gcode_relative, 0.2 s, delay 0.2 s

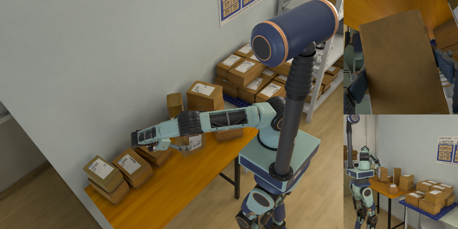R 435 192 930, -21 -78 -59, 97 -26 0, 105. Base. Camera -334 748 2027, 60 -41 -68, -67 -72 -16

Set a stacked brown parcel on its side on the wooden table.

G91 G1 X0.6 Y0.4 Z-29.6 A-1.7 B0.5 C-0.1 S98.9
